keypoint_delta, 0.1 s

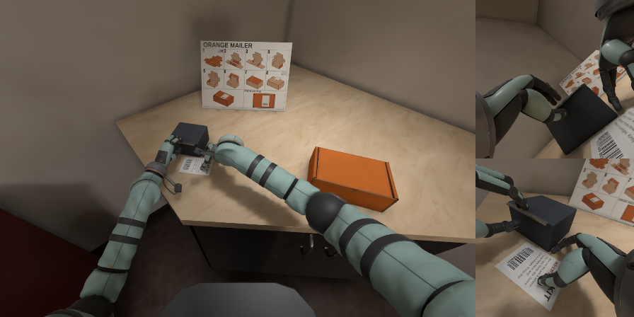R -128 521 455, -54 84 -5, 1 6 100, 76, tips 13 8 105, 18 71 105, 3 123 91. L -209 459 476, 21 48 85, -10 88 -47, 18, tips 13 -24 104, 18 -55 105, 4 -54 106. Base. Head 0 45. Camera 533, 0 74 67, 100 0 0

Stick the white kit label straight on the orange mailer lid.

R500500501500500495500501504t500500500i500500500m500499501 L524502495505494503505501498t500500500i500500500m500500500 B500500500
